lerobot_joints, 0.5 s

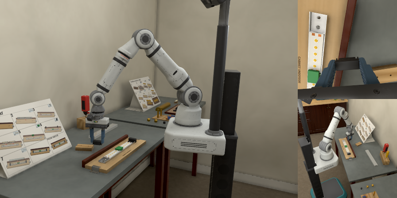R joints -27 38 110 -1 32 116, 507 227 92, 0 -1 -100, 100 3 0, 45. Torso joints 609. Base. Camera 35 1494 587, 16 -97 -20, -98 -17 3
{"j1.pos": -27.0, "j2.pos": 38.0, "j3.pos": 110.4, "j4.pos": -0.6, "j5.pos": 31.6, "j6.pos": 115.6, "grip.pos": 41, "t1.pos": 608.8, "forward.pos": 0.0, "left.pos": 0.0, "turn_left.pos": 0.0}

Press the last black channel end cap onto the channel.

{"j1.pos": -37.4, "j2.pos": 39.3, "j3.pos": 113.7, "j4.pos": -0.3, "j5.pos": 27.5, "j6.pos": 140.9, "grip.pos": 32, "t1.pos": 608.8, "forward.pos": 0.2, "left.pos": 0.0, "turn_left.pos": 0.0}
